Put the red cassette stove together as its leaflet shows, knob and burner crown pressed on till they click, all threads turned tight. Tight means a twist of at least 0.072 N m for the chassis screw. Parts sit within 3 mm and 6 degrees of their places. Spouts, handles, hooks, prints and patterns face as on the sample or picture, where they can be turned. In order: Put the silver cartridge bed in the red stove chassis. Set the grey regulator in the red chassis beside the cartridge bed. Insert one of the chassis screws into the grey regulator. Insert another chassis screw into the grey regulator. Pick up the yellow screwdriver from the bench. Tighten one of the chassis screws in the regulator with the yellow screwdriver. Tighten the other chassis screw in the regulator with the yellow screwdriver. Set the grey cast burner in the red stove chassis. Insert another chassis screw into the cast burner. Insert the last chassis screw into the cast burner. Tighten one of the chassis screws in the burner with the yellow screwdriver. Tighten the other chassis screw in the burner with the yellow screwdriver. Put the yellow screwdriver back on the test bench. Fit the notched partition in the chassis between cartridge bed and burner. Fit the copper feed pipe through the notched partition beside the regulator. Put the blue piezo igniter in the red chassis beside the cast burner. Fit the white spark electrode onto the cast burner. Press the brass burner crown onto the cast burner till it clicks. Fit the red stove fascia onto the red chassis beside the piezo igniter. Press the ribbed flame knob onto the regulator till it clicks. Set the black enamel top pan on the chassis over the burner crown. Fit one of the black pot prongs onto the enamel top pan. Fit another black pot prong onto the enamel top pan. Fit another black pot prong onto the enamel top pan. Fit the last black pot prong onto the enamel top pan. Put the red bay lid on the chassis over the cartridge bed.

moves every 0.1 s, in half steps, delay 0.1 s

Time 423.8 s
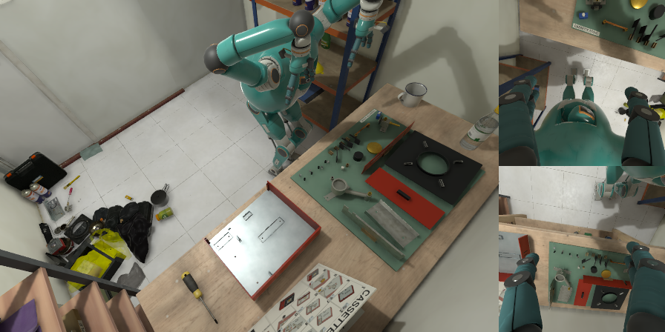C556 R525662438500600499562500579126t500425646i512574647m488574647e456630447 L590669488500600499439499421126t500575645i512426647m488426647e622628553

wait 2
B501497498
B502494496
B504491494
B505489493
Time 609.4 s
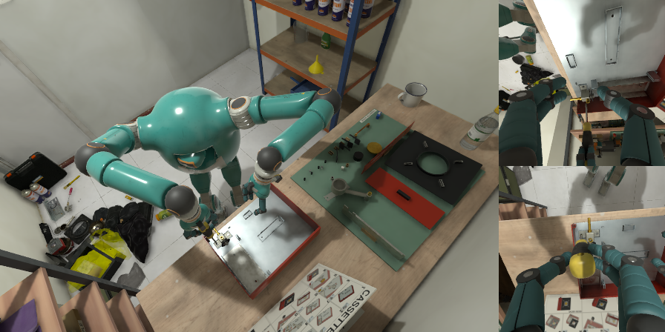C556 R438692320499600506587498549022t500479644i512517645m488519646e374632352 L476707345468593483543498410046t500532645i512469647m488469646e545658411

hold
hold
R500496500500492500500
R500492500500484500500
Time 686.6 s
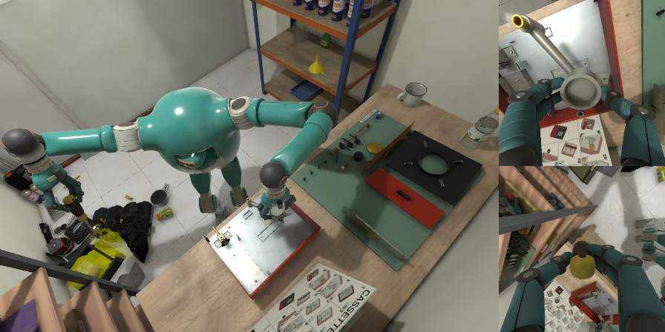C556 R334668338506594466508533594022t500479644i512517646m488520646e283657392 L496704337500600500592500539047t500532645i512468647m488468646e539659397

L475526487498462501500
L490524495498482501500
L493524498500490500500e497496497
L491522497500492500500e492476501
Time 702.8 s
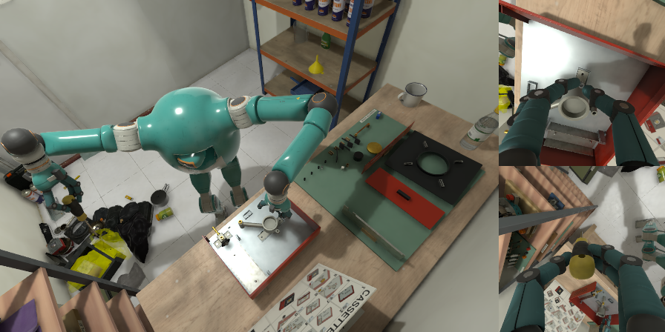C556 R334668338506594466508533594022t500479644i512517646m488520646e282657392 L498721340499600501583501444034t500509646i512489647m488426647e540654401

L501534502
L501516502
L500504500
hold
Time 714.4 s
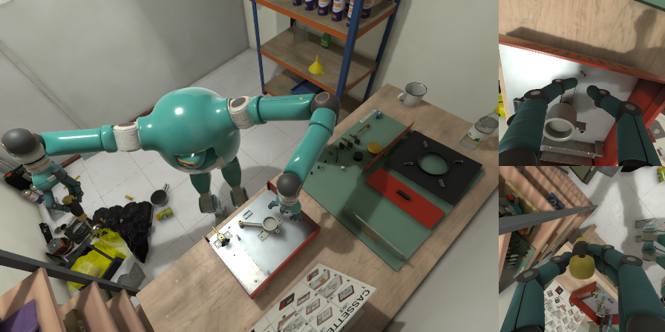C556 R334668338506594466508533594022t500479644i512517646m488520646e283657392 L507725341499600500578501437043t500516645i512486647m488426647e543657406

hold
L506510506
L512522511
L515528514502498499500
L514528512
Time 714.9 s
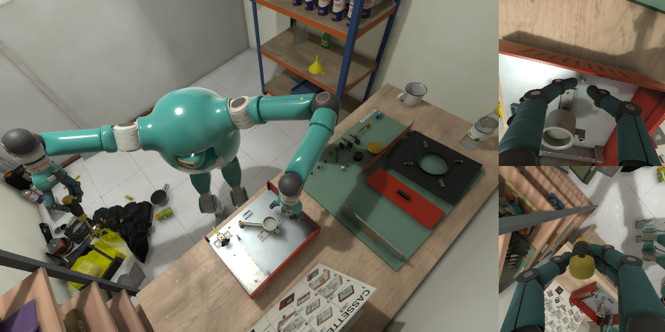C556 R334668338506594466508533594022t500479644i512517646m488520646e283657392 L509729343499600501578501438043t500516645i512486647m488426647e544659408

L509524510e502498508
L503518503
L500514500
L500514500
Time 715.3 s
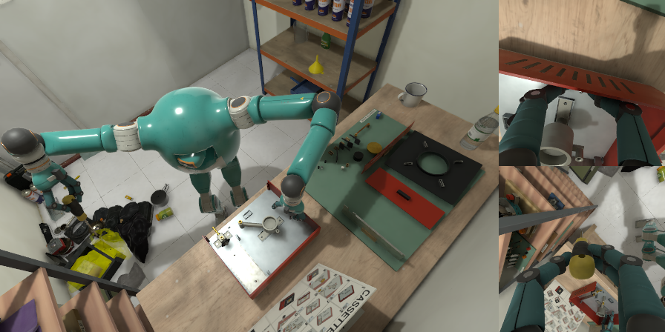C556 R334668338506594466508533594022t500479644i512517646m488520646e282657392 L510733344499600501578501438043t500516645i512486647m488426647e544659408

L500508500
hold
L498500501
hold
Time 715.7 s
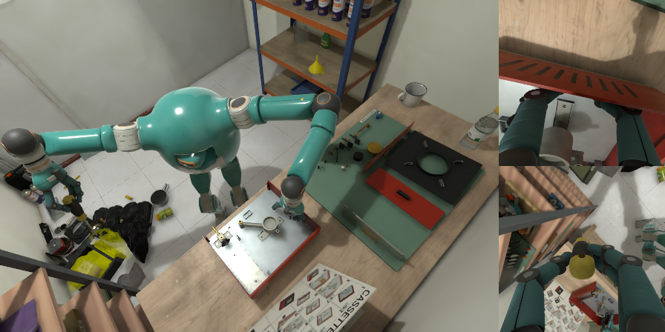C556 R334668338506594466508533594022t500479644i512517646m488520646e282657392 L510734344499600501578501438043t500516645i512486647m488426647e544659408

L496500499
L494500500
hold
L496500501t500500501
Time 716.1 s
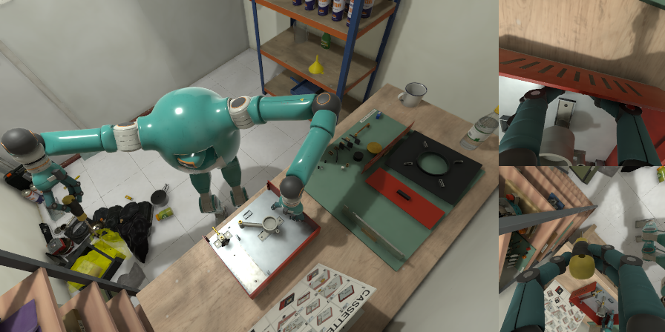C556 R334668338506594466508533594022t500479644i512517646m488520646e282657392 L509734344499600501578501438043t500516645i512486647m488426647e544659408

L496500501
L496500499
Lt500499500
Lt500499499
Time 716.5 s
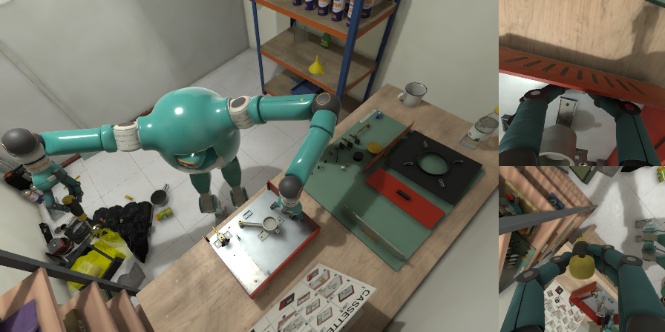C556 R334668338506594466508533594022t500479644i512517646m488520646e282657392 L508734344499600501578501438043t500516646i512486647m488426647e544659407

hold
Lt500500499
Lt500501500
hold
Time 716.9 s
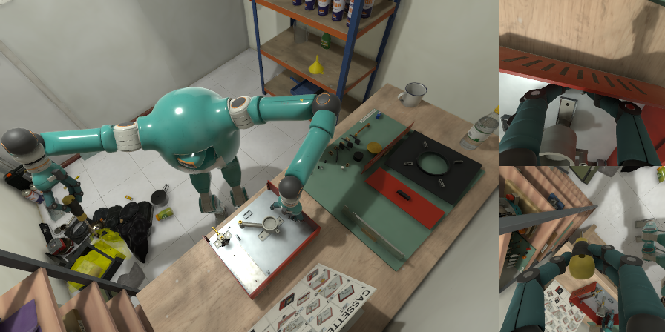C556 R334668338506594466508533594022t500479644i512517646m488520646e282657392 L508734344499600501578501438042t500515645i512486647m488426647e544659407

hold
hold
L500494500
L502486499
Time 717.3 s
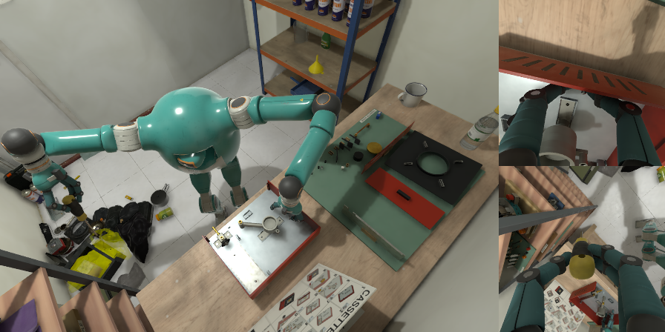C556 R334668338506594466508533594022t500479644i512517646m488520646e282657392 L508734344499600501578501438043t500516645i512486647m488426647e544659407

L499474492
L494466487
L491464486
L492470488
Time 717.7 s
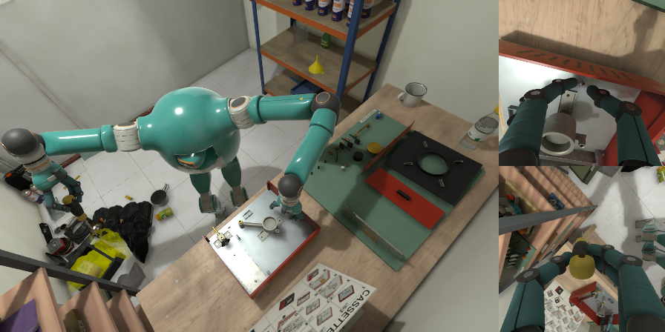C556 R334668338506594466508533594022t500479644i512517646m488520646e282657392 L507727342499600501578501438043t500516645i512486647m488426647e543657406

L498482492
hold
L500500500
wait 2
L500488500
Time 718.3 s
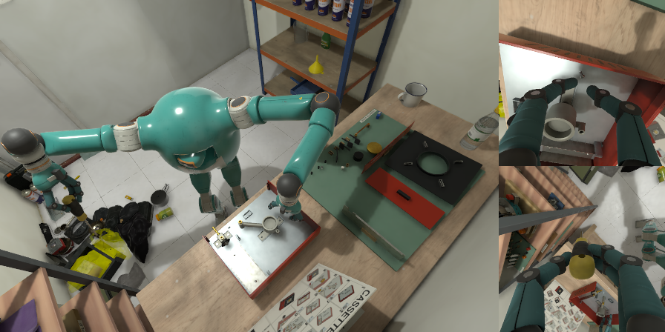C556 R334668338506594466508533594022t500479644i512517646m488520646e282657392 L507725341499600501578501438043t500516645i512486647m488426647e543657406

L500474500
L500456500
L500444500
L500450500
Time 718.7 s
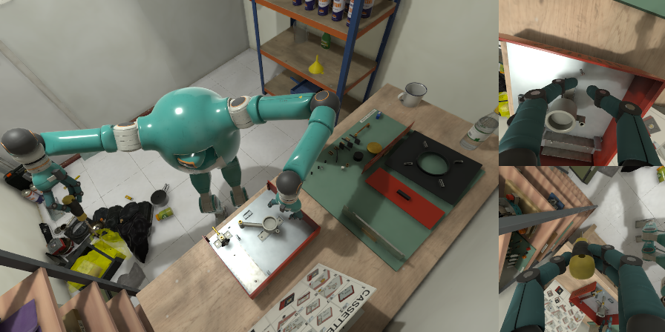C556 R334668338506594466508533594022t500479644i512517646m488520646e282657392 L507718341499600501578501438043t500516645i512486647m488426647e542655407

L500466500
L502484499
hold
hold
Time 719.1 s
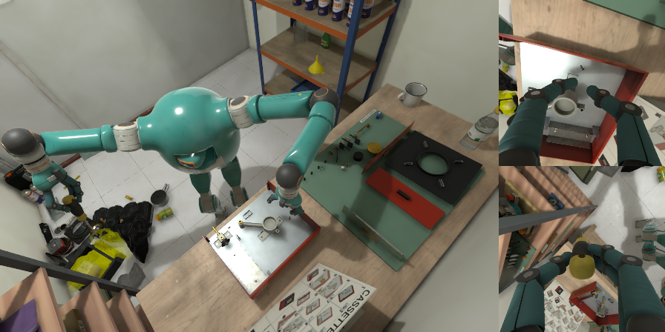C556 R334668338506594466508533594022t500479644i512517646m488520646e282657392 L507712341499600501578501438043t500516645i512486647m488426647e542654407

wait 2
Lt500503502i500497501
Lt500517505i500483504
Lt500537505i500461504
Lt500546501i500449500
Lt500540496i500457495
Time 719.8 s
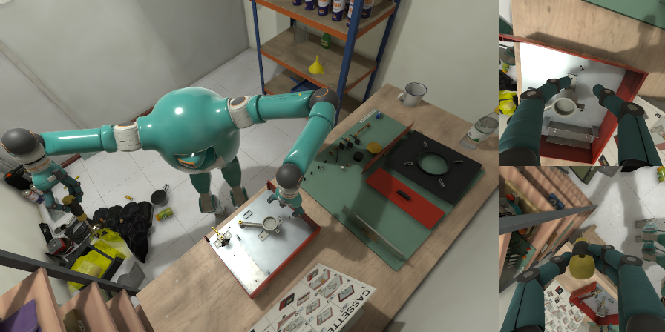C556 R334668338506594466508533594022t500479644i512517646m488520646e282657392 L507712341499600501578501438081t500541651i512460652m488426647e542654407

Lt500526494
hold
hold
Ri500467481m500468483
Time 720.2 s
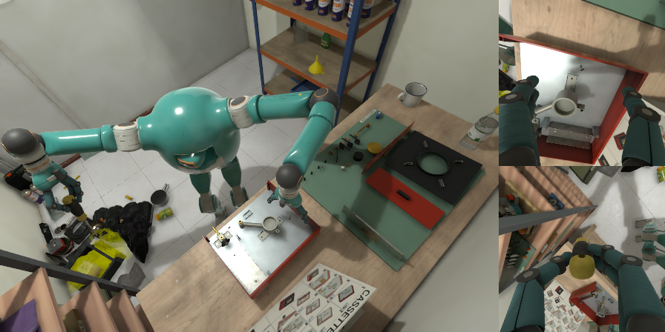C556 R334668338506594466508533594022t500479644i512517646m488520646e282657392 L507712341499600501578501438126t500573646i512428647m488426647e542654407

Li500499500
B500500504
B500501514
B499502529
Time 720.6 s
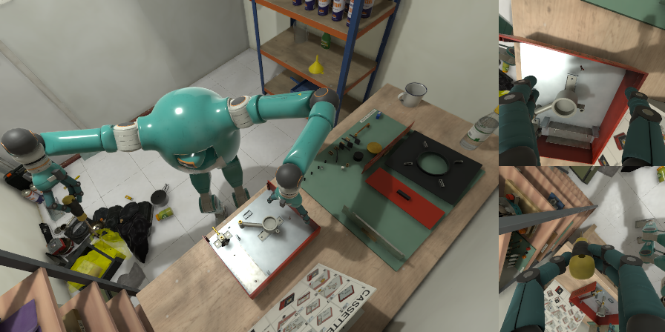C556 R335668337506594466507533594022t500479644i512516646m488520646e284657390 L508712342499600501579501439126t500575645i512426646m488426647e543654409

B499502544
B498502556
B498503564
B498504569
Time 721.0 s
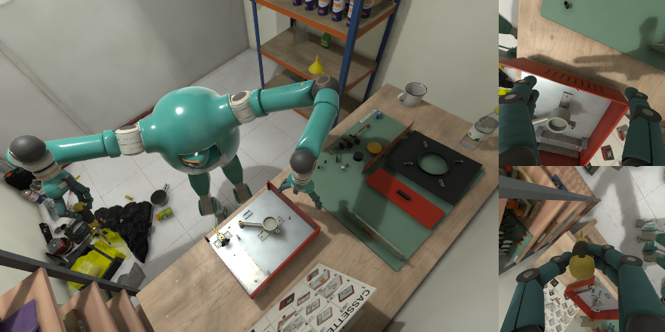C556 R352668328511594468493533594022t500479644i512516646m488520646e295657371 L522712358499600501587501451126t500575645i512426647m488426647e547654432

B498504570
L500500500 B498503567
B498503561
B498502552
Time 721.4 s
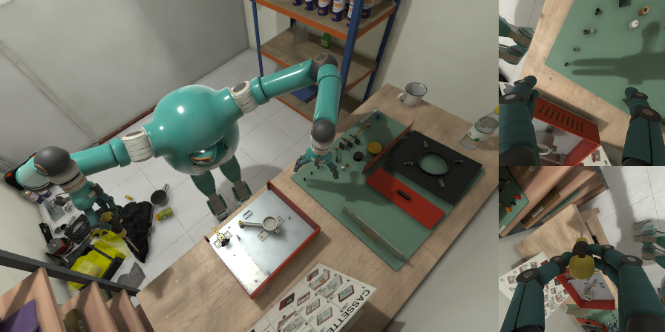C556 R379668320517594470474533591022t500479644i512516646m488520646e313657350 L539712384499600500595501470126t500575645i512426647m488426647e548654461

B499502540
B500501525
B500500510
hold
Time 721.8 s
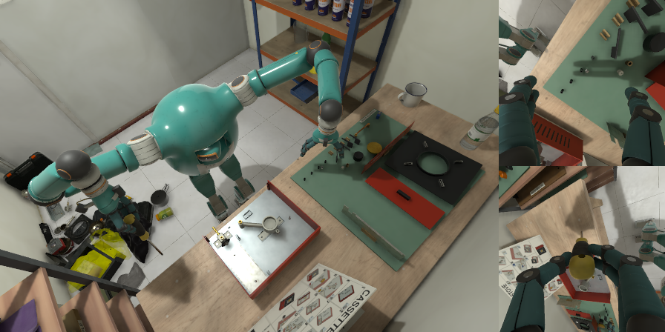C556 R392668318520594472464533587022t500479644i512516646m488520646e322657342 L545712399499600500598501480126t500575645i512426647m488426647e546654473

hold
hold
hold
L499500496500508500500t500495500i500504500m500504500
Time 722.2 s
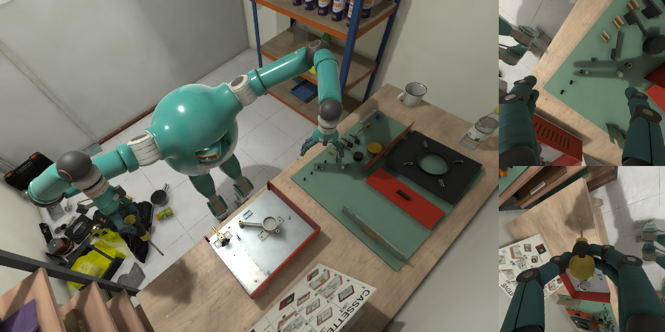C556 R392668318520594472465533587022t500479644i512516646m488520646e321657342 L545712398499600500598501480126t500575645i512426647m488426647e546654473

L493500492500516500500t500487500i500512500m500512500
L488500483500532500500t500488500i500512500m500511500
L483502474500546500500t500490500i500511500m500510500
L479502469500556500500t500493500i500511500m500510500
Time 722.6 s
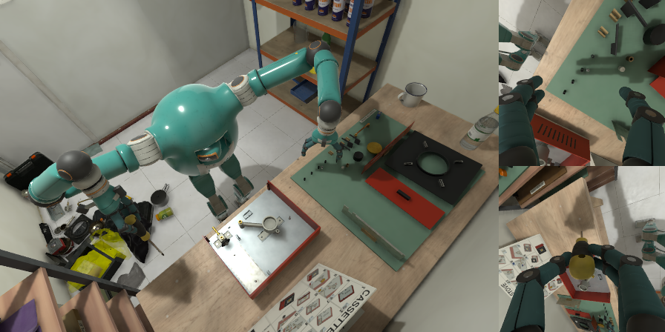C556 R392668318520594472465533587022t500479644i512516646m488520646e321657342 L543712396499600501593501463108t500563646i512438647m488437647e546654469

L479502467500562500500t500495500i500511500m500511500
L478500465498564501500t500495500i500511500m500510500
L478500465498564501500t500494500i500511498m500510500e498496467
L478502465500564500500t500493500i500511494m500511496e496496463
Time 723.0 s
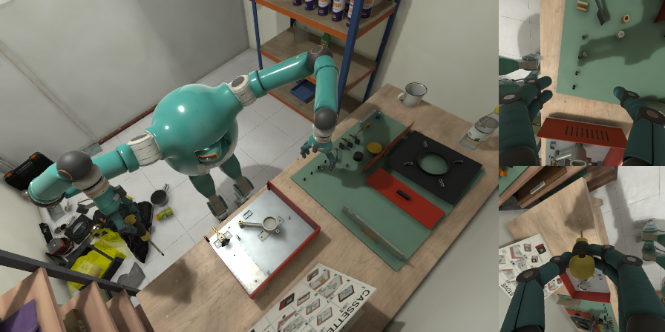C556 R392668318520594472465533587022t500479644i512516646m488520646e321657342 L538712388499600501566501425088t500556646i512451647m488449647e546654461

L479502467500564500500t500492500i500512488m500511492e496498463
L479502467500564500500t500492498i500512486m500513485
L478500465498564501500t500491495i500511490m500511487
L476502466498564501500t500491492i500511495m500510492
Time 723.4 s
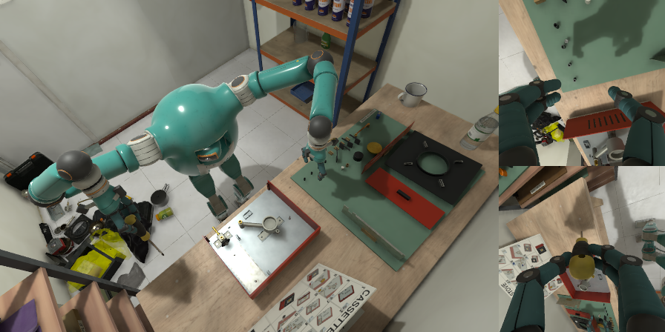C556 R392668318520594472465533587022t500479644i512516646m488520646e321657342 L533712381500600501523501403062t500546645i512467634m488466636e546654453

L478500465500564500500t500491489i500510498m500510497
L479502467500564500500t500489488i500512499m500512499
L479502467498564501500t500490492i500505500m500511500
L477502468498564501500t500492496i500505500m500505500e491502467
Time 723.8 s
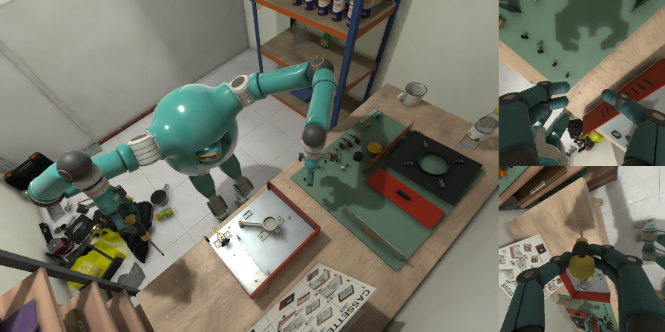C556 R392668318520594472465533587022t500479644i512516646m488520646e321657342 L529713374500600501480501402040t500534633i512478631m488476631e545655447

L476500466500562500500t500494499i500503500m500504500e488498462
L478500465500562500500t500495500
L478500465500564500500t500493500
L479504467501564502500t500494500
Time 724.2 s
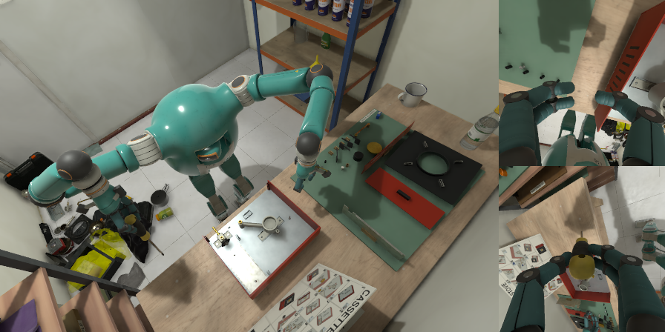C556 R392668318520594472465533587022t500479644i512516646m488520646e321657342 L523713366501600500432501426024t500525630i512483630m488483631e542656436

L479502467499564503500t500494500
L479502467498564501500t500500499
L476500466500564500500t500498498i500503499m500503499
L478500465500564500500t500498500i500501500m500501500e482502464
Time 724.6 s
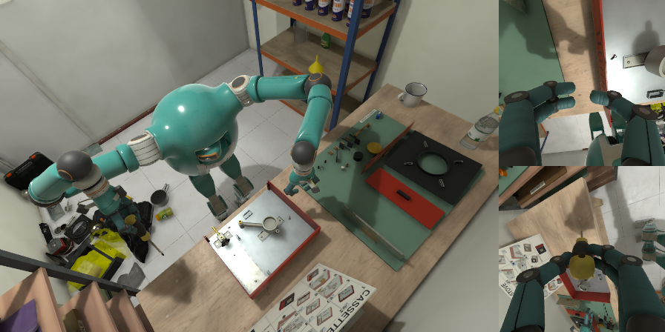C556 R392668318520594472465533587022t500479644i512516646m488520646e321657342 L519713358500600500406500467019t500520629i512484630m488484631e539659428

L478502465498564501500t500496499i500502499m500502499
L479500467498564501500t500499501i500499500m500499500
L479502467500564500500
L478502465500564500500i500499501
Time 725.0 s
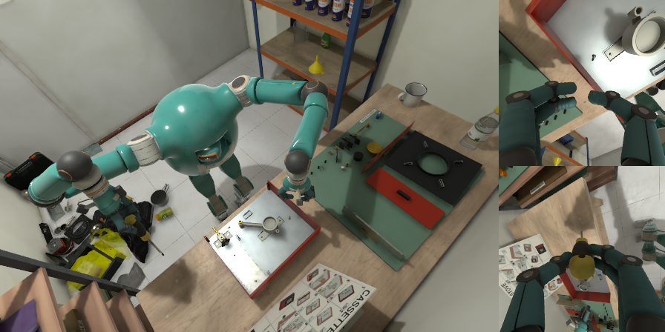C556 R392668318520594472465533587022t500479644i512516646m488520646e321657342 L514713351500600500401500515015t500517629i512485630m488485630e535660421

L478502465500564500500
L479500469500560500500
L481502475500552500500
L487502481500536500500
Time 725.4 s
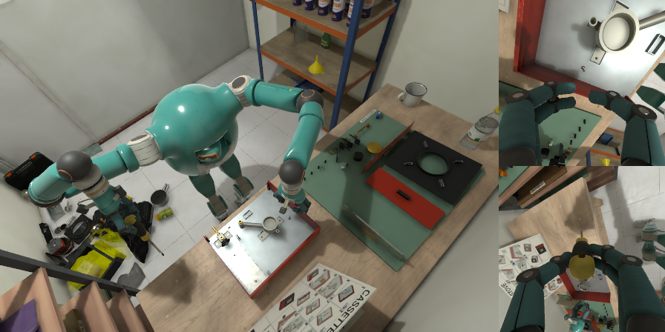C556 R392668318520594472465533587022t500479644i512516646m488520646e321657342 L509714343500600500418500558016t500517629i512484631m488484630e530663414

L492500488500522500500
L496498495498510501500
hold
L502500499500500500500
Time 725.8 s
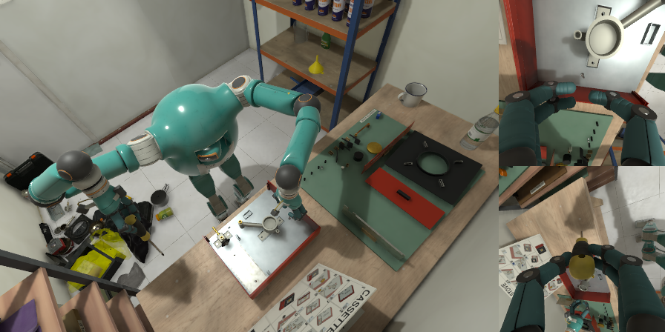C556 R392668318520594472465533587022t500479644i512516646m488520646e321657342 L507714341500600500428500569016t500517629i512484631m488484630e529663412

hold
hold
L498512501
L498526501
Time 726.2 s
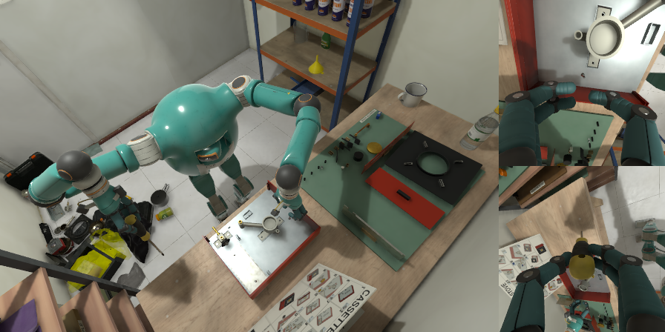C556 R392668318520594472465533587022t500479644i512516646m488520646e321657342 L507714341500600500428500569016t500517629i512484631m488484630e529663412

L498540501500502500500
L498548501e504514501
L499554503e507520502
L501550502e506524500
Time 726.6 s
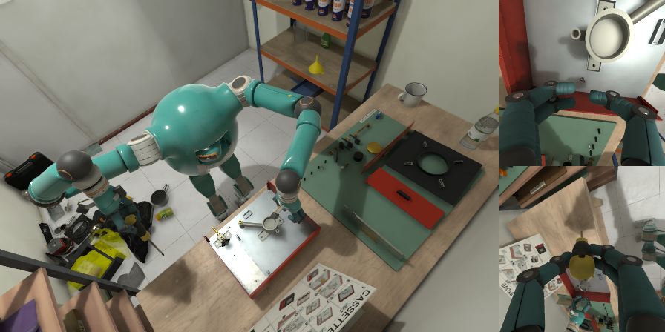C556 R392668318520594472465533587022t500479644i512516646m488520646e321657342 L507722341500600500428500570016t500517629i512484631m488484630e530666412

L501544502e503520497
L499530498e502512499
L500518500
hold
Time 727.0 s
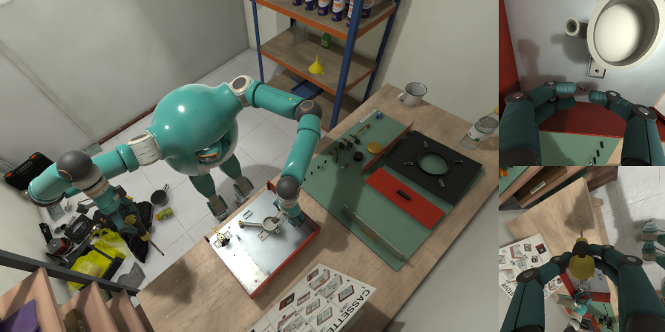C556 R392668318520594472465533587022t500479644i512516646m488520646e321657342 L507732341500600500428500570016t500517629i512484631m488484630e531671412

hold
hold
hold
L500508500501498502500
L502518499499496503500
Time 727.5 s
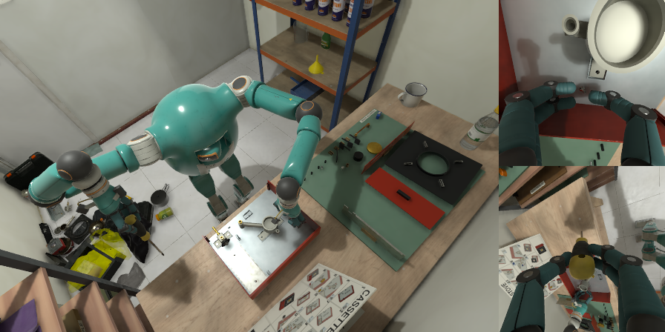C556 R392668318520594472465533587022t500479644i512516646m488520646e321657342 L507732341500600500428500570016t500517629i512484631m488484630e531671412

L500522500498496501500
L501520502
L500518500
L500516500
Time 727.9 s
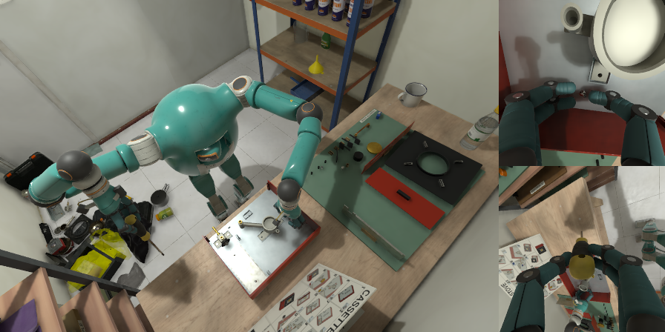C556 R392668318520594472465533587022t500479644i512516646m488520646e321657342 L507736341499600499427500568016t500517629i512484631m488484630e532674412

L500512500
L500508500
hold
hold
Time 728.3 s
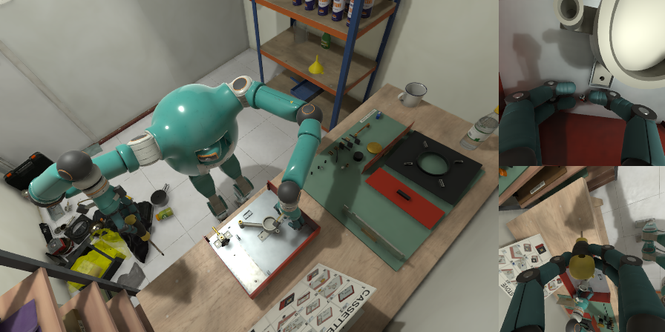C556 R392668318520594472465533587022t500479644i512516646m488520646e321657342 L507739341499600499427500568016t500517629i512484631m488484630e532675412

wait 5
L501502502
hold
L500502500
hold
hold
hold
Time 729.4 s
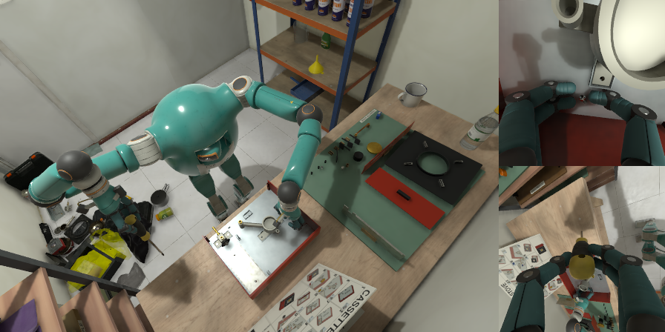C556 R392668318520594472465533587022t500479644i512516646m488520646e321657342 L507739341499600499427500568016t500517630i512484630m488484630e532675412

hold
hold
L500502500i500499500
hold
hold
L500502500
hold
Lm500499501
Lt500500501
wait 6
Lm500499501
hold
hold
Lt500495500i500505500m500505500
hold
L500502500i500505500m500505500
Lt500497500i500505500m500505500
Lt500497500i500505500m500505500
